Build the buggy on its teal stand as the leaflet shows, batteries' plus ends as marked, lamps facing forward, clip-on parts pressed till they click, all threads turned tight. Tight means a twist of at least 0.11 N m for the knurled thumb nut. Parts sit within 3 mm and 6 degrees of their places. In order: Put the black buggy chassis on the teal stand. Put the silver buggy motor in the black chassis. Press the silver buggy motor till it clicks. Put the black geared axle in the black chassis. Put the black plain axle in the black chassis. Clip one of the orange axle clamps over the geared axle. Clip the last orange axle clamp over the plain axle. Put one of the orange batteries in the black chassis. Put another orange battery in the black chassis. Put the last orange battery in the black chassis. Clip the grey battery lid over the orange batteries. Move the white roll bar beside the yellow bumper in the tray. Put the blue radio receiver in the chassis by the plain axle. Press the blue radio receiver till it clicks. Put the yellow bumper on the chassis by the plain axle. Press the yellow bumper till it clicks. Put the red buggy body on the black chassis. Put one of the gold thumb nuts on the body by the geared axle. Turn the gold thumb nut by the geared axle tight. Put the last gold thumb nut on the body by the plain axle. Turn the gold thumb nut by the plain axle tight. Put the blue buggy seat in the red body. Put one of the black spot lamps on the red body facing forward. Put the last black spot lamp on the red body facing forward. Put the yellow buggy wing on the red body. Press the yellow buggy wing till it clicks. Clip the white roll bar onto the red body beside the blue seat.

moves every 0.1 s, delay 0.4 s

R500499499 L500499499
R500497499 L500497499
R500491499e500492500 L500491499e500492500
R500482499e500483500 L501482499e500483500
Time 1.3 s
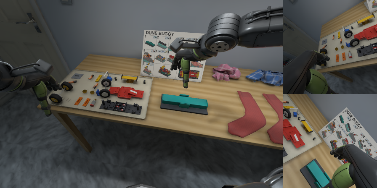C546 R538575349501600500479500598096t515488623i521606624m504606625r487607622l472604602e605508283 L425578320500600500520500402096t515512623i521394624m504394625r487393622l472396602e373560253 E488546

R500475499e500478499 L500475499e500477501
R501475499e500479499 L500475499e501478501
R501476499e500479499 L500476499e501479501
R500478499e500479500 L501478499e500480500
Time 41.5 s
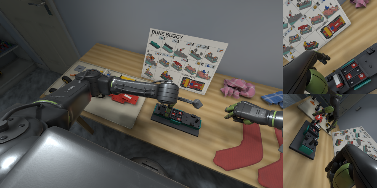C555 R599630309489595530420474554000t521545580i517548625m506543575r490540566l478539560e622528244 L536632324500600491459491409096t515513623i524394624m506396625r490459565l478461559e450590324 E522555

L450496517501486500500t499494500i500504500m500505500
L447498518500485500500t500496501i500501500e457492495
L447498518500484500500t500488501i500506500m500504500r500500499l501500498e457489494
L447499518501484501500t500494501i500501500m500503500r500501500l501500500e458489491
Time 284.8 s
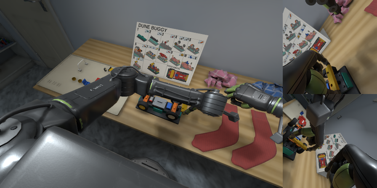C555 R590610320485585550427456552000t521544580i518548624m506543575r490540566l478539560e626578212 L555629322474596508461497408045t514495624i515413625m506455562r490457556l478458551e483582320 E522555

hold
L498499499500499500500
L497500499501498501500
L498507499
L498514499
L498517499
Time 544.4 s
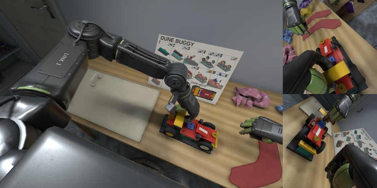C555 R607629290489595529419474553000t521544580i517548625m506543575r490540566l478539560e626570195 L542624305484599506409483538021t516473624i524435625m506438625r490458557l478459552e458552335 E522555

hold
Lt500494499m500502500
hold
Lt500495500i499504500m500501500
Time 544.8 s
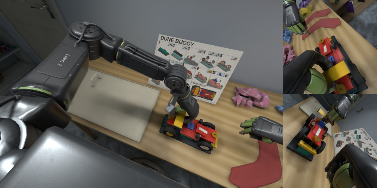C555 R607629290489595529419475553000t521544580i517548625m506543575r490540566l478539560e626570195 L543625305485599506409483538021t516473624i524436625m506439624r490458557l478459552e459553335 E522555

L498499500t500498500i500501500
Lt500501500i500499500m500499500
Lt500503499i500497499m500497499
Lt500505499i500495499m500495499
Lt500509500i500489500m500486500r500501504l500501503
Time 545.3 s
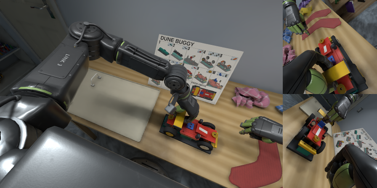C555 R607629290489595529419475553000t521544580i517548625m506543575r490540566l478539560e626570195 L543625305485599506409483538022t516474624i524435626m506439625r490458557l478459552e458553335 E522555

Lt500506501i500491500m500488501
Lt500503501i499495500m500492501
Lr500502504l501502503
Ll501502503
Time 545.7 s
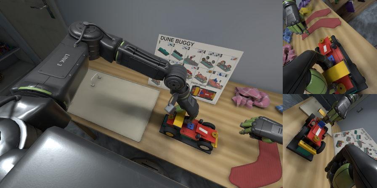C555 R607629290489595529419474553000t521544580i517548625m506543575r490540566l478539560e626570195 L542625305484599506409483538033t515479623i524430625m507433624r490458558l478459552e458553335 E522555

Lr500501503l501501503
Lm500499501r500500502
hold
L499498499m500498501r500499502l500499501
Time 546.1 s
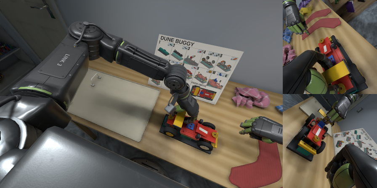C555 R607629290489595529419475553000t521544580i517548625m506543575r490540566l478539560e626570195 L542625305484599506409483538042t515482624i524424625m507425625r490461564l479462558e458553335 E522555

hold
Ll500499501
L499498499m500499500
L499494499
L499489500m500500499
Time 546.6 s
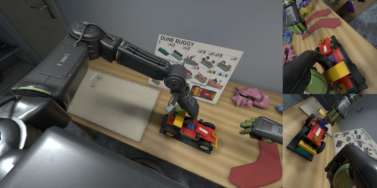C555 R607629290489595529419475553000t521544580i517548625m506543575r490540566l478539560e626570195 L542624305484599506409483538042t515482624i524424625m506424626r490460566l478461559e458553335 E522555

Re500501501 L498484500m500501499e500489500
L498481500
L499487499
hold
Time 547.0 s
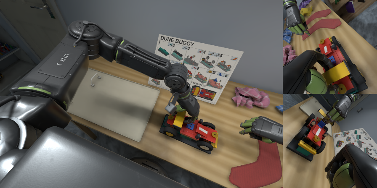C555 R607629290489595529419474553000t521544580i517548625m506543575r490540566l478539560e626570195 L543622305484599506409483538043t515482624i524424625m507424626r490459566l478461559e458552335 E522555

L499499499
hold
L497498501500499500500t500494500i500505500m500505500
L491493505500494500500t500488500i500511500m500511500
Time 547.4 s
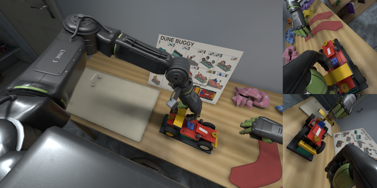C555 R607629290489595529419475553000t521544580i517548625m506543575r490540566l478539560e626570195 L543617305484599506409483538042t515482624i524424625m506424625r490459566l478461559e458548335 E522555

L484490510500488500500i500511500m500511500
L478491514500484500500t500497499i500501500m500501500r500500499
L475496515500482501500t500493498i500502499m500503499r500500497l501500498
L474498516500481501500t500499500i500501500m500501500r500501500l501500500e475492498
L474499516500481500500t500495499i500504499m500504499r500500499l501500499
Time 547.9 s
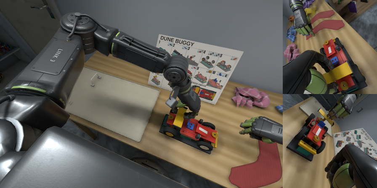C555 R607629290489595529419474553000t521544580i517548625m506543575r490540566l478539560e626570195 L539615307484599505406483530024t515472625i524433625m507433625r490459566l478461559e453546335 E522555

L475500516501482500500t500496500i500503500m500503500r500500497l500500497
L475500516501482501500t500501501i500502501m500501501r500500501l500500501
L474500517500481501500t499500500i500499500m500500501r500500501l500500501
L474501517500481500500t499503501i500500501r500500503l500500503
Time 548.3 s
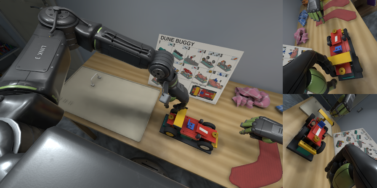C555 R608628290489595529419474553000t521544580i517548625m506543575r490540566l478539560e626569194 L529614314483598500402483503019t515469624i524435625m506435625r490460565l479461559e441543334 E522555

L474501516500482500500
L474501516500482501500
L474501516500482501500t500501500e479498493
L474502516500482500500
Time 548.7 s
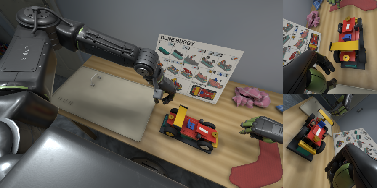C555 R608628290489595529419474553000t521544580i517548625m506543575r490540566l478539560e627569194 L517614322483598495405482473017t515468624i524436625m507436625r490460566l479461559e430543332 E522555

L475502516501481500500
L474503516500481501500
L474500516500482501500
L474501516500482500500
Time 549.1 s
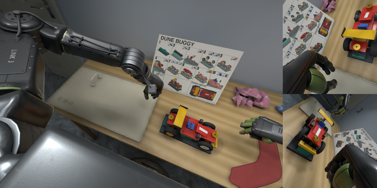C555 R608629290489595529419474553000t521544580i517548625m506543575r490540566l478539560e626570195 L508616329484598491415482451018t515470624i524437626m507436625r490460566l478461560e420545329 E522555

L474502516500482500500
L474502516500481501500
L475501516500481501500
L475502516501482500500
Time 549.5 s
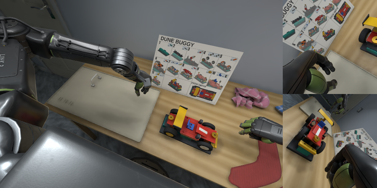C555 R608630290489595529419474553000t521544580i517548625m506543575r490540566l478539560e627570195 L498617336487598487432481430018t515470624i524437626m507436625r490460566l478461560e411547325 E522555

L474502516501482500500e488498491
L474502516500481500500e490499492
L474501516500481500500
L474502516500482501500
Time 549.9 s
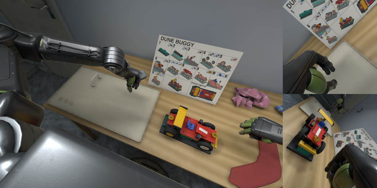C555 R608630290489595529419475553000t521544580i517548625m506543575r490540566l478539560e627570195 L486619344491598483457481412018t515470624i524437626m507436625r490460566l478461560e405548320 E522555

L474502516500482501500
L475503516500482500500
L475502516500481500500
L474502515500481500500
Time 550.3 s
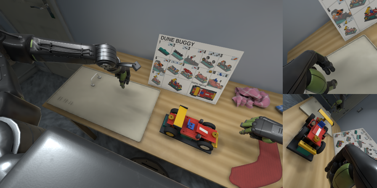C555 R608629290489595529419475553000t521544580i517548625m506543575r490540566l478539560e627570195 L476619350495598482480481404018t515470624i524437626m507436625r490460566l478461560e400548317 E522555

L474502515500482500500
R497498500 L474503515500482501500
R487495502499497502500 L475503515500482501500e500499499
R475491506499494504500 L475502516500481500500e499499499
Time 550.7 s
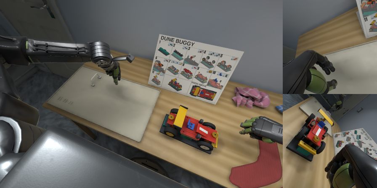C555 R608629290489595529419475553000t521544580i517548625m506543575r490540566l478539560e627570195 L466620357501598481507481402018t515470624i524437626m507436625r490460566l478461560e397549314 E522555

R463488510498492505500 L475502516500481500500e500498499
R455487512497491506500 L474503515500482500500
R452487513497490507500 L474502515501482500500
R451487513497489507500e496520530 L474503515501481500500
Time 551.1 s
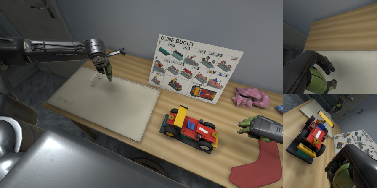C555 R602627292485595528418473550000t521544580i517548625m506543575r490540566l478539560e627572197 L456622364506598481533480408018t515470624i524437626m507436625r490460566l478461560e396549313 E522555

R451488512496489506500 L475503515500481500500
R451489513496490506500 L476503515500482500500
R451490513496490507500 L476503515500482500500
R452490512496490507500 L475503515500482500500
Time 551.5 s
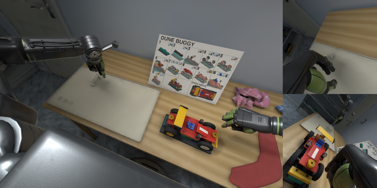C555 R580622298472594519413466537000t521544580i517548625m506543575r490540566l478539560e626581207 L444624372512598484560480423018t515470624i524437626m507436625r490460566l478461560e395549312 E522555

R454491511496490506500 L475503514500482500500
R458493510496491505500e486511537 L476503514500482500500
R469499508497494504500 L480506511500484501500
R481504505498496502500 L485509508501488501500
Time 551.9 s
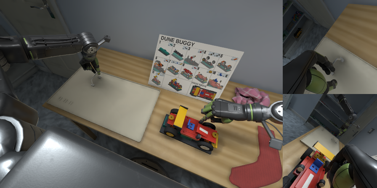C555 R558618303461592507412460526000t521544580i517548625m506543575r490540566l478539560e621589223 L433626379516598487579480442018t515470624i524437626m507436625r490460566l478461560e397550313 E522555

R491505501499498501500 L493506504501494500500
hold
hold
hold
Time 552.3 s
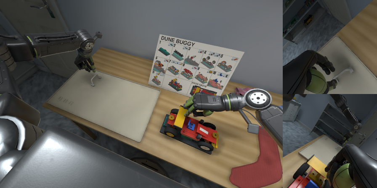C555 R547618306457590500412458521000t521544580i517548625m506543575r490540566l478539560e616593234 L426629384518598491589480459018t515470624i524437626m507436625r490460566l478461560e399552315 E522555

hold
hold
R502499499
L501498498
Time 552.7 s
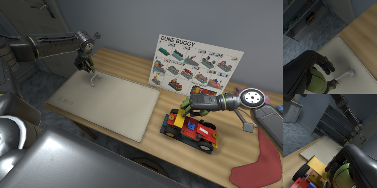C555 R546618306456590500412457520000t521544580i517548625m506543575r490540566l478539560e615594235 L425629384518598491589480460018t515470624i524437626m507436625r490460566l478461560e399552316 E522555

hold
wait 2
R502500497
R503502496
R502504497
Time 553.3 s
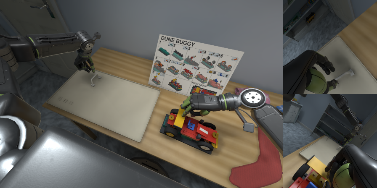C555 R547618306456590500412457520000t521544580i517548625m506543575r490540566l478539560e616594235 L426629384518598491589480460018t515470624i524437626m507436625r490460566l478461560e399552316 E522555

R501506498 L501500499
R500507499 L501507498500499500500
R500507499 L501514498500498500500
R501508498 L501518498500498500500
R501510498 L502518498499498500500
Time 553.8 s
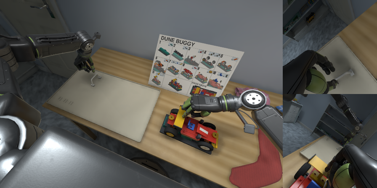C555 R547620305456590500412457520000t521544580i517548625m506543575r490540566l478539560e616594234 L426629384518598491589480460018t515470624i524437626m507436625r490460566l478461560e399552316 E522555

R501513498i500497499 L502514498e505502503
R501515498 L501510499
R501518498i500495498 L500507500
R500520498i501494498 L501507500
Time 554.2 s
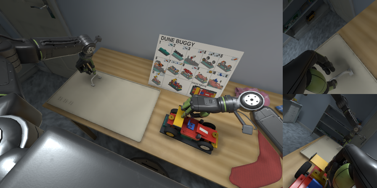C555 R547621306456590500412456520000t521544580i517551625m506543575r490540566l478539560e615595234 L426636384519598491590480462018t515470624i524437626m507436625r490460566l478461560e402555318 E522555

Ri501493498 L501505500
Ri501491497
R500500501500500500500i501490497 L500499501
hold
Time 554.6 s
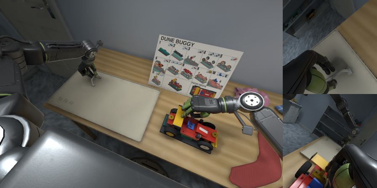C555 R548621306454589501413455519000t521544580i516553626m506543575r490540566l478539560e615596234 L426640384519598491590479463018t515470624i524437626m507436625r490460566l478461560e403556319 E522555

Ri501492497
Ri500499500
Ri500499500
R501501498
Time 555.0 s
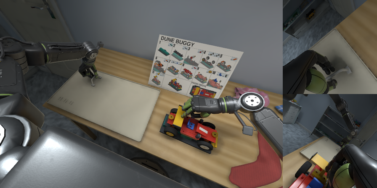C555 R548621306454589502413454519000t521544580i517547624m506543575r490540566l478539560e615596233 L426641384519598491590479463018t515470624i524437626m507436625r490460566l478461560e403556319 E522555

R501500498i500501500
Ri499500500 Lt500498500i500504500m500503500
R500498499499500499500i500501500 L501499499t500495500i500507500m500505500
R499496499 L502499499m500505500
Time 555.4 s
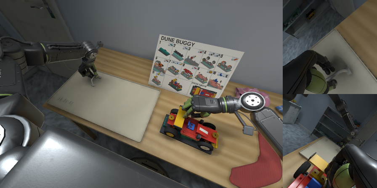C555 R548621306454589502413454519000t521544580i518545624m506543575r490540566l478539560e615596233 L426641384519598491590479463018t515470624i524437626m507436625r490460566l478461560e403556318 E522555

R497494500499500498500 L502497499t500495500i500507499m500505500
R497493500499500498500 L501494499t500496500i500507499m500505500
L500489499t500496500m500505500
L500485499t501500500i500501500m500506500
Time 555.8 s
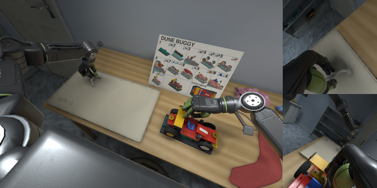C555 R547620305455589501413456520000t521544580i518545623m506543575r490540566l478539560e615595233 L426641384519598491590479463010t515466624i524442626m507441625r490460566l478461560e403556318 E522555

L501480499t501495498i499501499m500502498r500500499l500500499
L501476499t501490497i499503499m499502498r500500497l500500497
L500481498t501489496i499504498l501500497
Lt500490497i499505498m499503498r500500497
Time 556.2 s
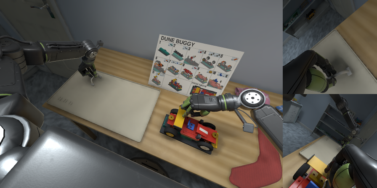C555 R547619306456590500412457520000t521544580i518545623m506543575r490540566l478539560e615594235 L426639384519598491590479463004t514465625i524447626m507444626r490460566l478461560e402555317 E522555

R500499499 Lm500504498r500500497l501499498
L501499499t501492498l501499498
Lr500500497l500500498
Lr500500497l500500498
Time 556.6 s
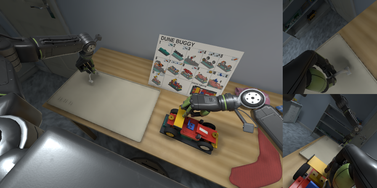C555 R547619306456590500412457520000t521544580i518545623m506543575r490540566l478539560e615595235 L426631384519598491590479463003t515463624i524446625m506444625r490460563l479461557e400553316 E522555

hold
R501499498 L502498499r500499497l500499498
hold
R500499498
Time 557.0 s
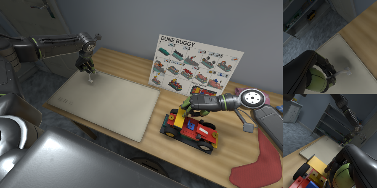C555 R547619306456590500412457520000t521544580i518545623m506543575r490540566l478539560e615595235 L426631383519598491590479463003t515463624i524446625m506445625r490460560l479460555e400553316 E522555

R500499498 Lr500499499l500499498
hold
hold
R501500498 Lr499499499
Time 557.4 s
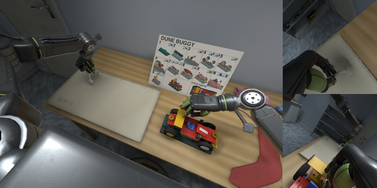C555 R546619305456590500412457520000t521544580i518545623m506543575r490540566l478539560e615594235 L427631384519598491590479463003t515463624i524446625m506445625r490459557l478459552e401553317 E522555

R502501497
R502504497
R501506498
R500507499
R500507499
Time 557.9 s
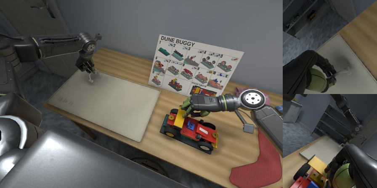C555 R547619305456590500412457520000t521544580i518545623m506543575r490540566l478539560e615595234 L427631384519598491590479463003t515463624i524446625m506445625r490458556l478458551e401553317 E522555

R501508498i499502501
R501511498i499503501
R501514498
R500517498i499503501
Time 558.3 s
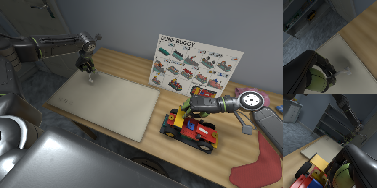C555 R547621305456590500412457520000t521544580i518545623m506543575r490540566l478539560e615595234 L427631384519598491590479463003t515463624i524446625m506445625r490458556l478458551e401553317 E522555

R500519498i499504501
R500521499
R499521500
R500500501500500500500
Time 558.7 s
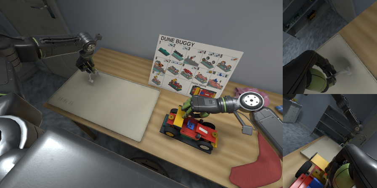C555 R548622306455589501413456520000t521544580i517548624m506543575r490540566l478539560e615596234 L427631384519598491590479463003t515463624i524446625m506445625r490458556l478458551e401553318 E522555

hold
hold
Ri500503501
Ri499503501
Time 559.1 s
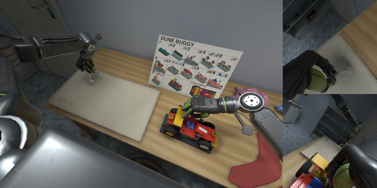C555 R548621306455589501413455519000t521544580i517549625m506543575r490540566l478539560e615596234 L427631384519598491590479463003t515463624i524446625m506445625r490458556l478458551e401553318 E522555

hold
hold
R499499499499500499500
R498497500
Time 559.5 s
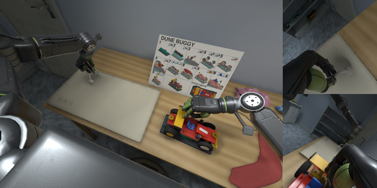C555 R548621306454589501413455520000t521544580i517548624m506543575r490540566l478539560e615596233 L427631384519598491590479463003t515463624i524446625m506445625r490458556l478458551e401553317 E522555

R497494500499500498500
R497492500i500501500
R498494499500500499500i500499500
hold
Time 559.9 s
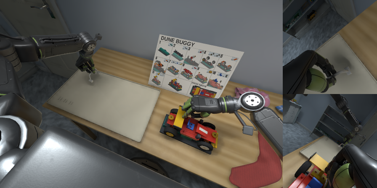C555 R547621306455589500412456520000t521544580i517548625m506543575r490540566l478539560e615596233 L427631384519598491590479463003t515463624i524446625m506445625r490458556l478458551e401553317 E522555

hold
R511497496501502499500 L511495492500508500500
R523496493502504497500 L522491486500515500500
R536499490504507496500 L526489483501518500500
